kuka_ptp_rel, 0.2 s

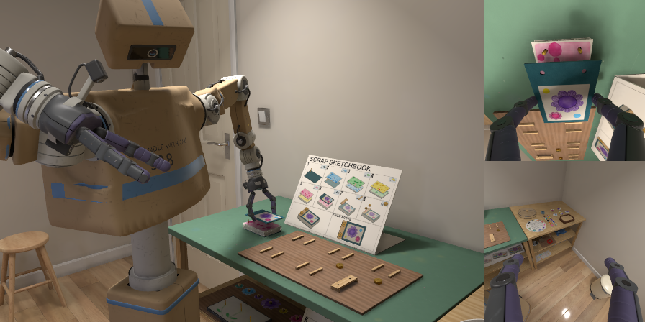R joints 74 124 -38 139 -44 22 -161, 318 -411 482, 80 28 -53, 40 -91 14, 126, tips 0 -74 146, 0 74 147. L joints 11 107 -97 100 12 16 -29, 101 593 68, 27 -15 -95, 49 87 0, 85, tips 0 52 146, 0 -50 147. Torso joints 582. Base. Camera 638 -857 597, -39 90 -20, 92 39 -3

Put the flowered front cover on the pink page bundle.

L: PTP_REL {A1 -0.03, A2 0.02, A3 -0.16, A4 -0.04, A5 0.18, A6 0.07, A7 -0.01}
L: GRIP(70.5)
